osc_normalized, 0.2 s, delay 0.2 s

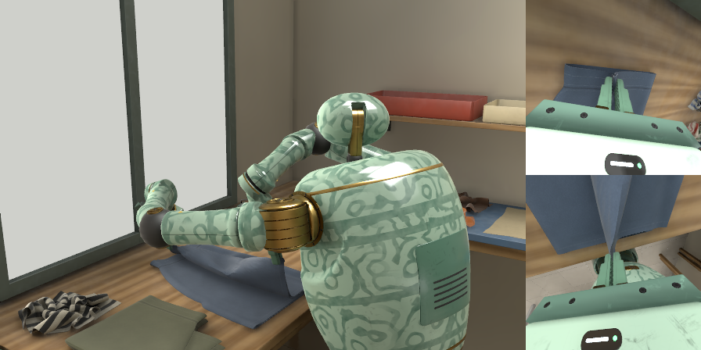R 310 116 127, -14 -20 -97, 32 -94 15, 2. L 734 185 56, 33 -30 -89, 19 -91 37, 7. Base. Camera -703 967 685, 76 -60 -25, -62 -78 -1

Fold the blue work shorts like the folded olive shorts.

[0.011, -0.031, 0.002, 0.000, 0.000, 0.000, 0.98, 0.009, -0.031, 0.000, 0.000, 0.000, 0.000, 0.93, -0.007, 0.023, 0.000]
